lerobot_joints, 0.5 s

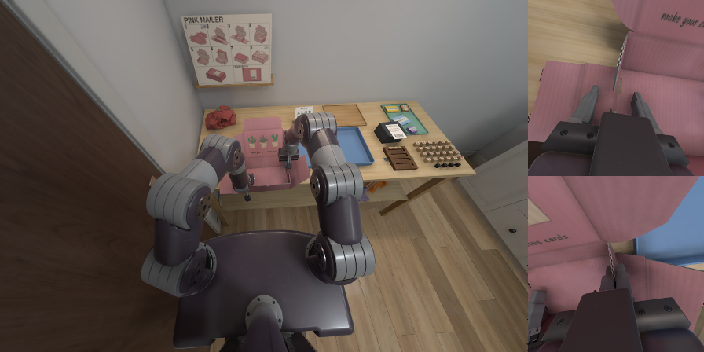R joints -4 58 16 73 0 29 2, 547 -155 847, 7 1 -100, 4 -100 0, 7. L joints -22 42 50 82 26 -33 -4, 500 67 821, 62 1 -78, 0 -100 0, 60. Torso joints 761. Base. Camera 7 -4 1622, 52 -3 -85, -6 -100 0
{"right_j1.pos": -4.0, "right_j2.pos": 58.3, "right_j3.pos": 15.6, "right_j4.pos": 73.2, "right_j5.pos": 0.0, "right_j6.pos": 29.0, "right_j7.pos": 1.7, "right_grip.pos": 8, "left_j1.pos": -22.1, "left_j2.pos": 42.3, "left_j3.pos": 49.9, "left_j4.pos": 82.2, "left_j5.pos": 25.8, "left_j6.pos": -33.4, "left_j7.pos": -4.2, "left_grip.pos": 64, "t1.pos": 761.1, "forward.pos": 0.0, "left.pos": 0.0, "turn_left.pos": 0.0}

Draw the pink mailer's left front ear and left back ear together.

{"right_j1.pos": -4.5, "right_j2.pos": 55.6, "right_j3.pos": 20.5, "right_j4.pos": 79.4, "right_j5.pos": 0.8, "right_j6.pos": 18.3, "right_j7.pos": 5.4, "right_grip.pos": 8, "left_j1.pos": -22.4, "left_j2.pos": 44.0, "left_j3.pos": 50.0, "left_j4.pos": 81.0, "left_j5.pos": 26.6, "left_j6.pos": -34.6, "left_j7.pos": -4.8, "left_grip.pos": 64, "t1.pos": 760.1, "forward.pos": -0.2, "left.pos": 0.0, "turn_left.pos": 0.0}
